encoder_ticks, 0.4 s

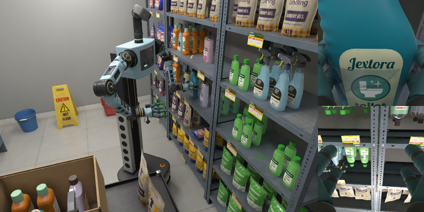R joints 46 77 -124 119 -110 -61 60, 324 -179 1060, 77 64 0, -64 77 0, 90, tips 19 -53 131, 19 53 131, -19 53 131, -19 -53 131. L joints -18 62 -52 99 -57 -96 -129, 311 502 980, 67 74 0, 74 -67 0, 98, tips 18 58 132, 19 -57 133, -19 -56 133, -19 56 133. Torso joints 891. Camera 917 -1348 1772, -42 78 -46, 89 46 -4
2572,2920,635,3407,793,1349,2729,90,19,-53,131,19,53,131,-19,53,131,-19,-53,131,1847,2749,1461,3170,1402,959,576,98,18,58,132,19,-57,133,-19,-56,133,-19,56,133,891

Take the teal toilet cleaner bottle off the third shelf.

2571,2920,635,3406,793,1347,2730,90,19,-53,131,19,53,131,-19,53,131,-19,-53,131,1782,2718,1411,3253,1326,838,544,83,19,32,135,19,-15,133,-19,-15,133,-19,15,133,892
